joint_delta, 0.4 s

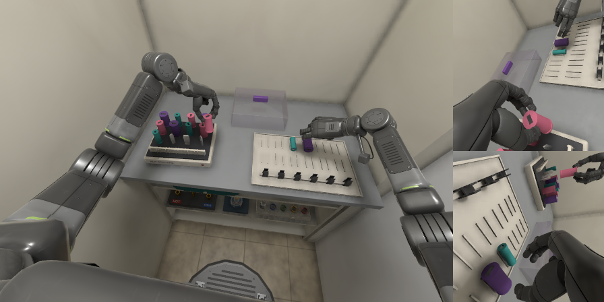R joints 45 30 -28 63 80 -66 -103, 619 -238 103, 56 5 -83, -7 100 2, 44, tips 15 17 124, 24 76 126, 6 76 125, -10 40 66, -22 39 59. L joints 50 25 -26 84 59 -87 -13, 553 157 207, -8 -8 -99, -72 70 0, 23, tips 15 -27 124, 24 -65 125, 5 -66 125, -10 -43 56, -22 -41 51. Torso joints 396. Base. Head 9 51. Camera 68 11 642, 62 10 -78, 16 -99 0

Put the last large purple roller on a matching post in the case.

R501490497458488517485499t500499500i500500500m500500500r500500500l500500500 L485516485543464519489485t502474491i498513496m500512496r500500500l501501501 B500500500 E499500
